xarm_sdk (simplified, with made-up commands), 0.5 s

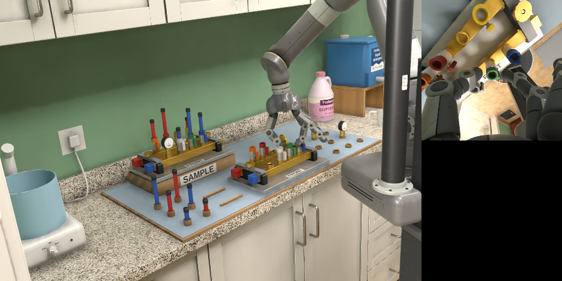R 436 193 1002, -5 -9 -99, -33 -94 11, 34, tips 0 -29 175, 30 112 167, 0 28 178, -30 111 167. Camera -887 789 1502, 92 -23 -31, -27 -96 -9
arm.set_servo_cartesian([436.0, 193.0, 1002.3, 173.9, 1.1, -19.5])
arm.set_gripper_position(192)
arm.move_thumb(0.0, -29.2, 175.4)
arm.move_index(30.3, 112.4, 166.8)
arm.move_middle(0.0, 28.5, 177.6)
arm.move_ring(-30.3, 111.4, 167.3)

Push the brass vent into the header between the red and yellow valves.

arm.set_servo_cartesian([440.6, 189.2, 1029.4, 173.9, 1.2, -18.0])
arm.set_gripper_position(209)
arm.move_thumb(0.0, -31.0, 175.8)
arm.move_index(30.3, 124.9, 157.4)
arm.move_middle(0.0, 28.7, 177.4)
arm.move_ring(-30.3, 124.1, 157.3)
